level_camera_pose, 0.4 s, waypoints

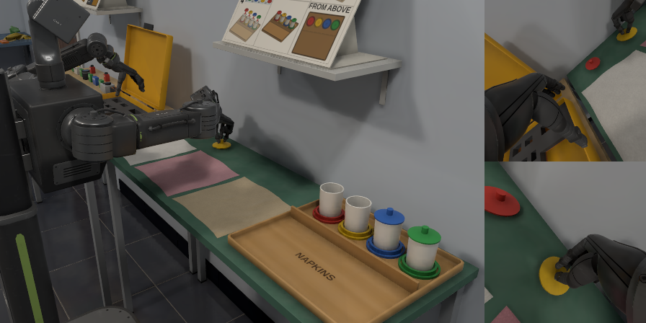R -79 613 1568, 0 100 0, 63 0 77, 6, tips 13 28 105, 20 43 106, 6 49 106, -8 34 50, -17 33 45. L -416 463 1673, 0 100 0, -81 0 -59, 81, tips 13 10 103, 18 -89 104, 3 -90 105, -11 -90 102, -24 -88 86. Base. Camera 645, 0 41 91, 100 0 0
R480653642500600500563500577006t500500500i500500500m500500500r500500500l500500500 L396616668500600500419500441081t500500500i500500500m500500500r500500500l500500500 B500500500

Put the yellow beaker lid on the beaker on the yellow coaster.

R480647642500600500563500577000t501510497i498495498m499494497r500501498l500501499
